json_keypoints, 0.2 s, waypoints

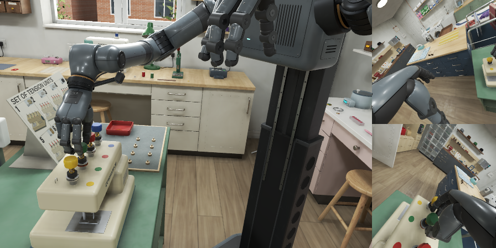R 658 -127 254, -1 0 -100, 72 70 -1, 36, tips 17 20 123, 26 73 125, 6 72 125, -13 40 64. L 548 257 542, 0 0 -100, -100 0 0, 96, tips 17 13 122, 29 -106 123, 6 -107 125, -18 -107 121. Camera 857 515 597, -59 -70 -40, -78 62 6
{"right": {"points": [658.7, -126.4, 373.8, 638.1, -146.2, 254.0, 677.9, -107.2, 253.6], "thumb": [16.7, 20.4, 123.4], "index": [25.9, 72.9, 124.6], "middle": [5.6, 72.4, 124.7], "ring": [-13.2, 40.1, 63.9]}, "left": {"points": [548.3, 257.1, 661.9, 490.2, 257.2, 541.9, 606.2, 257.1, 541.8], "thumb": [16.9, 12.6, 122.0], "index": [29.1, -106.0, 123.5], "middle": [5.6, -106.9, 124.6], "ring": [-18.0, -107.0, 121.0]}}

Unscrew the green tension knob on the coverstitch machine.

{"right": {"points": [659.2, -124.2, 373.6, 632.7, -133.2, 253.6, 686.2, -115.9, 253.7], "thumb": [16.7, 20.8, 123.4], "index": [25.5, 73.2, 124.3], "middle": [5.6, 72.5, 124.7], "ring": [-13.2, 40.3, 66.4]}, "left": {"points": [548.5, 258.2, 661.7, 490.5, 258.2, 541.7, 606.5, 258.1, 541.6]}}
